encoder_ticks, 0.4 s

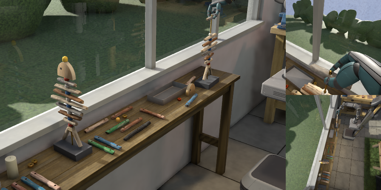R joints -26 9 -25 81 38 56 -3, 533 156 420, -6 53 -85, 99 11 0, 9, tips 13 24 104, 13 54 105, 6 37 53. Torso joints 518. Base. Camera -600 2101 957, 59 -69 -42, -76 -65 0
1747,2150,1769,2967,2478,2686,2009,9,13,24,104,13,54,105,6,37,53,518,0,0,2048

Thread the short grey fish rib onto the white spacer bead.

1757,2143,1792,3120,2545,2565,1897,0,14,36,101,15,43,102,6,37,54,518,0,0,2048
